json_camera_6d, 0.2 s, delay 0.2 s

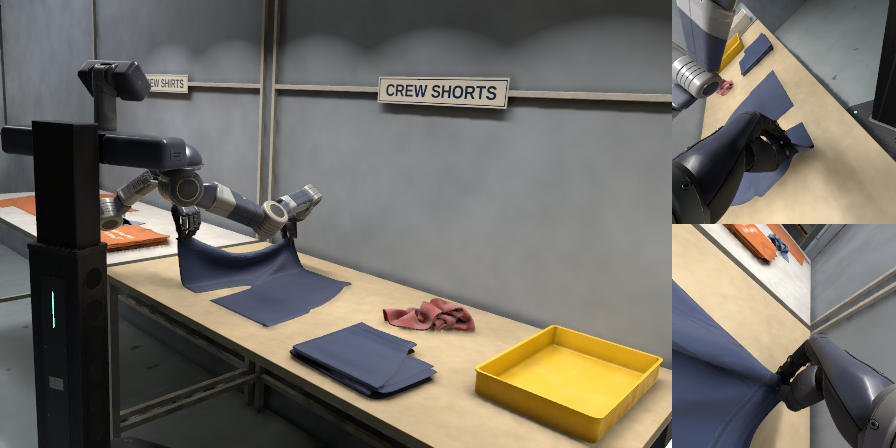R -187 67 2171, -5 94 33, -65 -28 71, 2, tips 16 29 124, 21 45 124, 5 46 125, -12 47 122, -28 49 110. L -514 36 1884, -12 96 25, -72 -26 65, 0, tips 17 -50 122, 22 -66 125, 5 -61 124, -12 -60 122, -28 -61 109. Base. Camera 612, 6 -98 -20
{"right": {"position": [-0.187, 0.067, 2.171], "rotation": [-0.759, 0.180, -0.626, -0.649, -0.283, 0.706], "gripper": 0.002, "thumb": [0.016, 0.029, 0.124], "index": [0.021, 0.045, 0.124], "middle": [0.005, 0.046, 0.125], "ring": [-0.012, 0.047, 0.122], "little": [-0.028, 0.049, 0.110]}, "left": {"position": [-0.514, 0.036, 1.884], "rotation": [-0.686, 0.103, -0.720, -0.717, -0.263, 0.645], "gripper": 0.000, "thumb": [0.017, -0.050, 0.122], "index": [0.022, -0.066, 0.125], "middle": [0.005, -0.061, 0.124], "ring": [-0.012, -0.060, 0.122], "little": [-0.028, -0.061, 0.109]}, "base": [0.000, 0.000, 0.000]}

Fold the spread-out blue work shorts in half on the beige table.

{"right": {"position": [-0.187, 0.067, 2.171], "rotation": [-0.759, 0.181, -0.626, -0.649, -0.283, 0.706], "gripper": 0.000, "thumb": [0.020, 0.064, 0.108], "index": [0.018, 0.027, 0.115], "middle": [0.005, 0.038, 0.120], "ring": [-0.012, 0.047, 0.122], "little": [-0.028, 0.049, 0.110]}, "left": {"position": [-0.514, 0.036, 1.884], "rotation": [-0.686, 0.103, -0.720, -0.717, -0.263, 0.645], "gripper": 0.000, "thumb": [0.020, -0.078, 0.105], "index": [0.021, -0.047, 0.119], "middle": [0.005, -0.053, 0.121], "ring": [-0.012, -0.060, 0.122], "little": [-0.028, -0.061, 0.109]}, "base": [0.000, 0.000, 0.000]}
